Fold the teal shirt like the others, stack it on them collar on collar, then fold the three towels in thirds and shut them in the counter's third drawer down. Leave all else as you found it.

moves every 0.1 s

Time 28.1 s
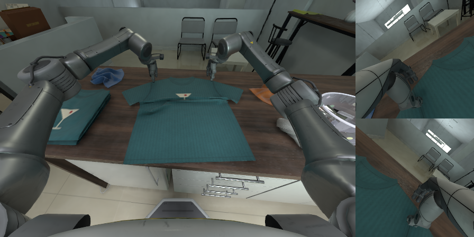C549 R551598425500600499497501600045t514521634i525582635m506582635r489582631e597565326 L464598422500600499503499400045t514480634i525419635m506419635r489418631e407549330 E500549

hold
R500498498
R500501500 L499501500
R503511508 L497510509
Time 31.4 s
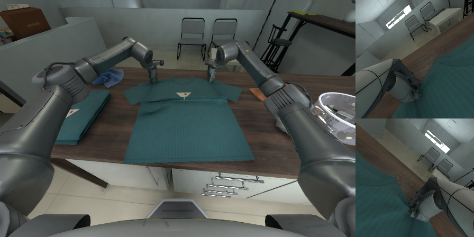C549 R553607430500600501497499600002t516535635i526553635m506553636r489552632e594569328 L463607428500600500504500400003t516464635i525444636m507446636r489448632e410554332 E500549

Rt504535486i495484493m499493495 Lt501495499i499503499m500502499
Rt506545477i493478489m499490493 Lt502479493i497510496m499507496
Rt506542478i494476488 Lt505464484i495517492m499512493
Rt506541478i494474487 Lt506454477i494523488m499515492
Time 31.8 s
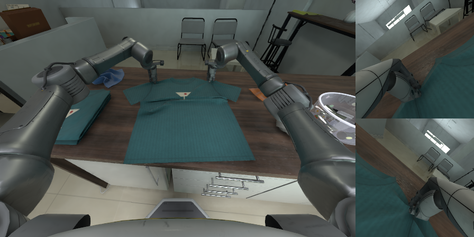C549 R553607430500600501497499600000t517541634i525555636m506553635r489551632e594569328 L463607428500600500504500400000t516463635i524448635m506447636r489449632e410554332 E500549

Rt505540478i493475487 Lt506455477m498514492
Rt505540478m500489494 Lt506456477
Rt506541478 Lt506456477
Rt505540478m499488493 Lt506456477
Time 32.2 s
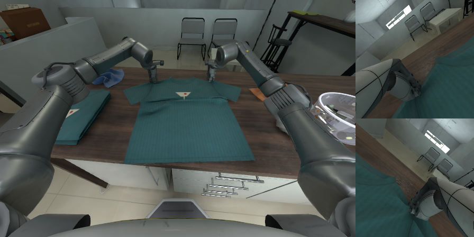C549 R553607430500600501497499600000t517542634i526554636m508554635r489551632e594569328 L463607428500600500504500400000t517461635i525448635m507448636r489449632e410554332 E500549

Rt506541478i492475487 Lt506456477
Rt506541478 Lt506456477
Rt506541478m497487493 Lt506456477
R500498497t506541478 L499498497t506456477
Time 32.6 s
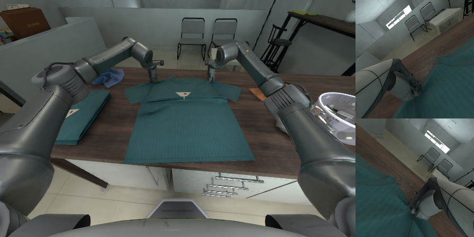C549 R553607430500600501497499600000t517543634i526554636m505554635r489551632e594569328 L463607428500600500504500400000t517461635i525448635m507448636r489449632e410554332 E500549

R500493495t506541478m498486493 L499494495t506456477
R500489493t505540478 L499490493t506456477
R500486492t505540477 L499486492t506456477
R499483489t506540478 L499483491t506456477e497497499
